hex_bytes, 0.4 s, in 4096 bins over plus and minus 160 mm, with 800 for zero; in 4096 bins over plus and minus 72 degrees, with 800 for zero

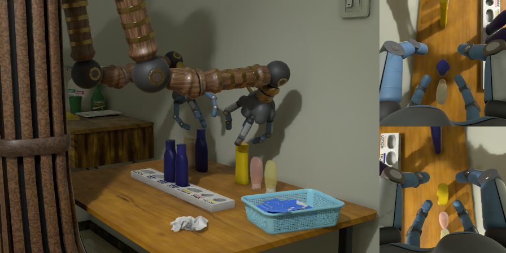R 181 311 1847, -33 76 57, 88 46 -11, 80, tips 0 -50 179, 49 0 179, 0 50 179, -49 0 179. L 38 291 2048, 38 77 -51, -24 -45 -86, 90, tips 0 55 179, 54 0 179, 0 -55 179, -55 0 179. Camera 495, 0 15 99, 100 1 0

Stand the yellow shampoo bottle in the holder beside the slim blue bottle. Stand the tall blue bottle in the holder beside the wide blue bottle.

71D8E9971800800800AB38008398077B38008008007B280084E8028006D96DCA007F87F880A9A08007D88007BF8007FF8008317FF83E8007FF
